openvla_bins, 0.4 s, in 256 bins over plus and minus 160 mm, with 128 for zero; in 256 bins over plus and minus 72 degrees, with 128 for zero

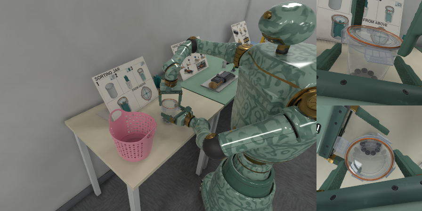R 65 -13 1026, 0 82 57, -100 2 -3, 96. L 67 27 1051, -73 -39 56, 68 -41 60, 110. Base. Camera 1483, 1 -82 -57

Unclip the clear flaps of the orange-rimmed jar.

128 136 134 128 128 128 195 129 125 126 128 128 128 203 128 128 128
